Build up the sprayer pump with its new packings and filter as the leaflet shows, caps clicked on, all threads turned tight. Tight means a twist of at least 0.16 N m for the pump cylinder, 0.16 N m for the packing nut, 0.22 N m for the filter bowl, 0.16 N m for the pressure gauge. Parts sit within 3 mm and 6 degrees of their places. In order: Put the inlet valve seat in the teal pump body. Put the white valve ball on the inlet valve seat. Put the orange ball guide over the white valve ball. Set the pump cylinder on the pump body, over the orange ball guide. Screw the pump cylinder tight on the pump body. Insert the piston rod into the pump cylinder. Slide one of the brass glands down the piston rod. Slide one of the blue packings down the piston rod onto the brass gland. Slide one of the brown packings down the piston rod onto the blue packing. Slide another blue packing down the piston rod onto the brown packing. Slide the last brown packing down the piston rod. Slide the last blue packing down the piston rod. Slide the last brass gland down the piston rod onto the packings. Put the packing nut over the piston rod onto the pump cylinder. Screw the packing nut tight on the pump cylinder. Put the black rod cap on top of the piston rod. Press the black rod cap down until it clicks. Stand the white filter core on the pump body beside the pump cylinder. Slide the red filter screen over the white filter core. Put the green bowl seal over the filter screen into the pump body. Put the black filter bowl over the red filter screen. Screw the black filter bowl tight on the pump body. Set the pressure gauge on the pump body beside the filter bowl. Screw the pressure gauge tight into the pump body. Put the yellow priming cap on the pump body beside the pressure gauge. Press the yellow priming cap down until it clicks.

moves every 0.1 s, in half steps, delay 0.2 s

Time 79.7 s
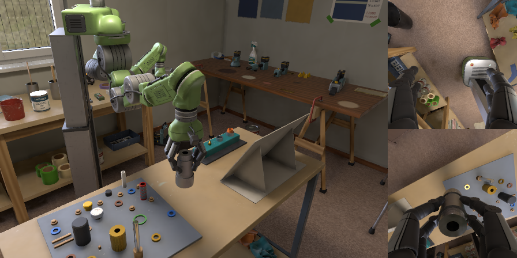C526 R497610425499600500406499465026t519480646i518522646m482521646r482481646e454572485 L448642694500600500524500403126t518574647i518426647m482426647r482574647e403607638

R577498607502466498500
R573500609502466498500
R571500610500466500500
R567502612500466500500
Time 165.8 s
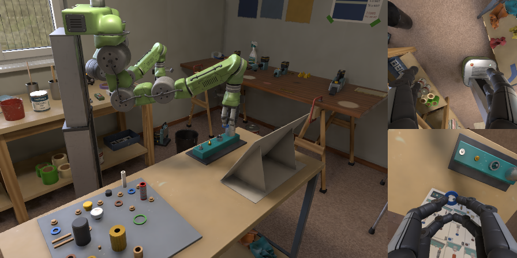C526 R542624531499600499540501592014t518485646i518515646m482506642r482494642e469589531 L448642694500600500525500403126t518574647i518426647m482426647r482574647e403607638

R540468620
R538470622
R536470623
R530474619
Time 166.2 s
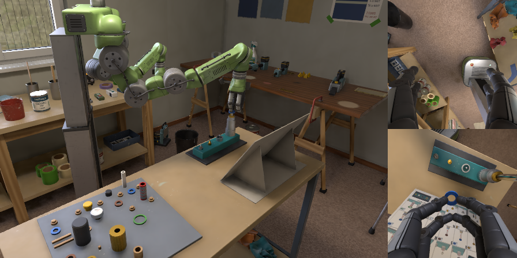C526 R552617557499600499541501591014t518485646i518515646m482506642r482494642e480583542 L448642694500600500525500403126t518574647i518426647m482426647r482574647e403607638

R525480610502502498500
R520488590
R513496563
R507502535
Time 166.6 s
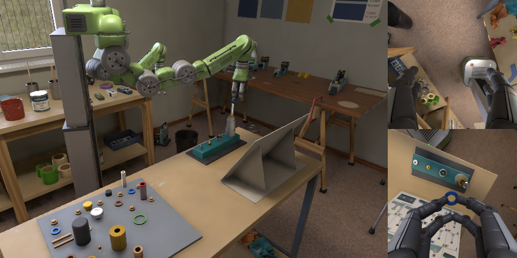C526 R557613579499600499541501591014t518485646i518515646m482506642r482494642e489577556 L448642694500600500525500403126t518574647i518426647m482426647r482574647e403607638

R501502510
hold
hold
hold
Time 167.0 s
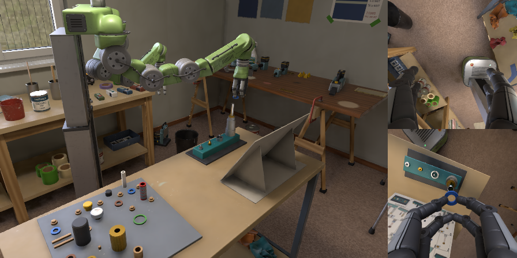C526 R560613589500600500541501591014t518485646i518515646m482506642r482494642e492576562 L448642694500600500525500403126t518574647i518426647m482426647r482574647e403607638

Re492460497
hold
R498500496
hold
R496498496
